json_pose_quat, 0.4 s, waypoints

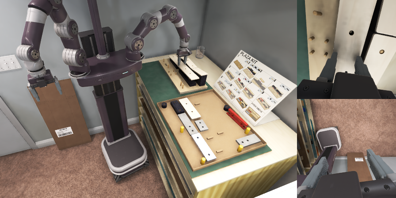R 248 -369 351, 0 0 -100, 0 -100 0, 94. L 15 639 113, 0 0 -100, 21 98 0, 44. Base. Camera 1089 -252 919, -66 34 -66, 48 88 -2
{"right": {"position": [0.248, -0.369, 0.351], "rotation": [0.000, 1.000, 0.000, 0.000], "gripper": 0.094}, "left": {"position": [0.015, 0.639, 0.113], "rotation": [0.001, 0.104, 0.995, -0.002], "gripper": 0.044}, "base": [0.000, 0.000, 0.000]}

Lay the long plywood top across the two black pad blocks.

{"right": {"position": [0.247, -0.371, 0.351]}, "left": {"position": [0.015, 0.639, 0.091], "gripper": 0.043}}
